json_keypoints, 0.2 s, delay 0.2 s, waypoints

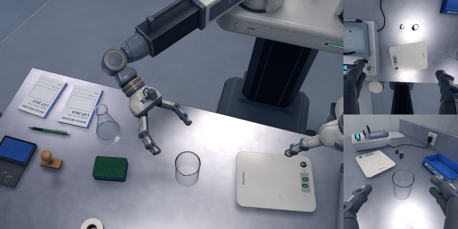R 628 -300 150, 42 77 -48, 89 -44 8, 108, tips 0 -63 146, 12 62 147, -12 62 147. L 668 60 294, 0 0 -100, 0 -100 0, 126, tips 0 75 145, 12 -74 147, -12 -74 147. Camera 1070 -154 1017, -50 -16 -85, -29 96 -1
{"right": {"points": [577.0, -392.3, 207.8, 570.5, -271.9, 144.7, 685.2, -328.9, 154.9], "thumb": [0.0, -63.2, 145.7], "index": [11.5, 62.4, 146.7], "middle": [-11.5, 62.4, 146.7]}, "left": {"points": [668.6, 59.9, 413.7, 668.4, -13.0, 293.6, 668.4, 133.1, 293.7], "thumb": [0.0, 75.2, 145.4], "index": [11.5, -74.1, 146.5], "middle": [-11.5, -74.1, 146.5]}}

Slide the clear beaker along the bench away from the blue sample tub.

{"right": {"points": [575.8, -383.6, 197.3, 578.9, -259.6, 140.9, 688.3, -328.1, 144.1], "thumb": [0.0, -64.1, 145.7], "index": [11.5, 62.6, 146.7], "middle": [-11.5, 62.6, 146.7]}, "left": {"points": [668.2, 60.4, 414.1, 668.1, -12.6, 294.0, 668.0, 133.5, 294.1]}}
